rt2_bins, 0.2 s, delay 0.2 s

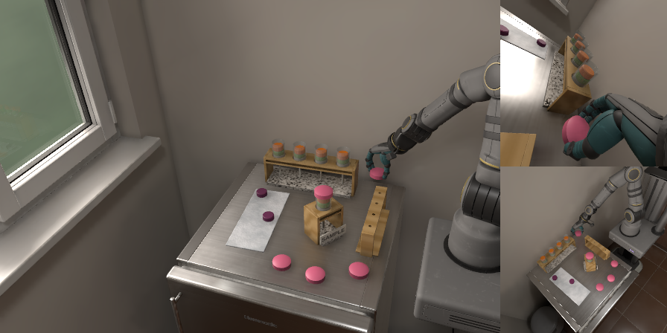R 341 -261 90, 3 3 -100, 82 -57 1, 42, tips 13 9 105, 18 64 105, 3 65 105. Base. Camera 177 933 906, 37 -75 -55, -92 -39 -8

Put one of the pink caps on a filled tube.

0 155 127 153 133 124 122 169 128 128 128 128 128 128 128 128 128 128 128 128
